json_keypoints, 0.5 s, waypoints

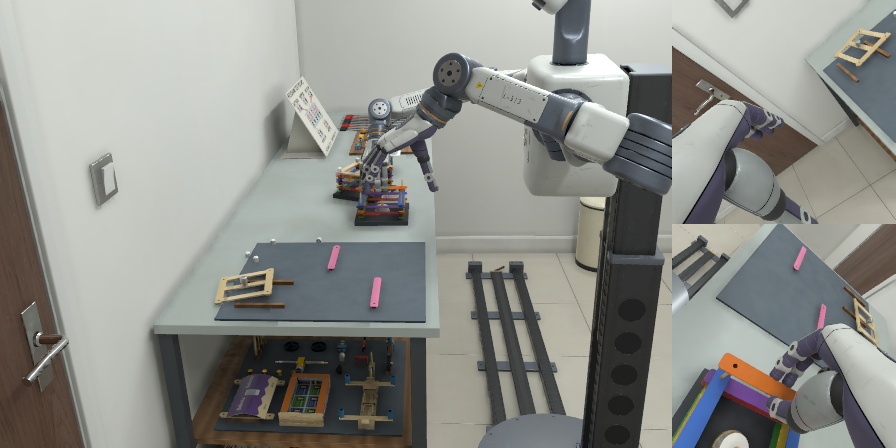R 513 -336 120, 0 0 -100, -3 100 0, 15, tips 15 32 124, 24 61 126, 6 62 125, -10 41 63, -21 39 57. L 374 388 368, 0 0 -100, -100 0 0, 96, tips 15 12 123, 21 -106 124, 4 -106 125, -13 -107 122, -28 -104 102. Base. Camera 236 1556 761, 20 -91 -37, -98 -20 -6
{"right": {"points": [512.1, -336.3, 240.2, 513.1, -353.6, 120.2, 512.2, -318.9, 120.2], "thumb": [14.8, 31.7, 124.5], "index": [23.9, 60.8, 125.7], "middle": [6.2, 62.2, 125.3], "ring": [-10.2, 41.0, 63.2], "little": [-21.5, 39.3, 56.9]}, "left": {"points": [373.8, 387.8, 487.9, 315.9, 387.7, 367.9, 431.9, 387.8, 367.9], "thumb": [15.1, 12.0, 123.1], "index": [21.1, -105.7, 124.2], "middle": [4.0, -106.2, 125.3], "ring": [-12.5, -106.9, 121.5], "little": [-28.1, -104.4, 102.2]}, "base": [0.0, 0.0, 0.000]}

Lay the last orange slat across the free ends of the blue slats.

{"right": {"points": [512.1, -336.3, 238.2, 512.9, -346.2, 118.2, 512.4, -326.3, 118.2], "thumb": [15.7, 36.9, 123.2], "index": [23.8, 57.6, 125.4], "middle": [6.2, 59.2, 124.3], "ring": [-10.2, 41.0, 62.2], "little": [-20.9, 39.3, 57.1]}, "left": {"points": [373.7, 388.3, 487.0, 315.8, 388.1, 367.0, 431.8, 388.2, 367.1]}, "base": [0.0, 0.1, 0.000]}
